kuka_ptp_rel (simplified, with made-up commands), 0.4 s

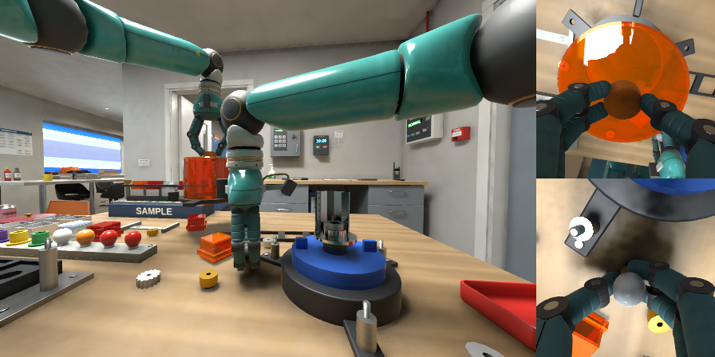R joints 115 12 -76 71 88 -89 -119, 455 151 23, 2 -2 -100, -92 -39 -1, 4, tips 0 -12 145, 12 10 146, -12 9 146. L joints 126 66 -84 57 -75 103 -48, 609 332 226, 0 0 -100, 37 -93 0, 25, tips 0 21 145, 12 -21 146, -12 -23 146. Torso joints 412. Base. Camera 186 28 163, 95 31 -3, 31 -95 0

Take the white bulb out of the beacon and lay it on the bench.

R: PTP_REL {A1 -0.08, A2 -0.04, A3 -0.04, A4 -0.03, A5 -0.03, A6 0.06, A7 -0.55}
R: GRIP(12.0)
R: SET_thumb({thumb_x 0.0, thumb_y -8.9, thumb_z 1.8})
R: SET_index({index_x 0.0, index_y 7.8, index_z 1.5})
R: SET_middle({middle_x 0.0, middle_y 8.4, middle_z 1.8})
L: GRIP(10.4)
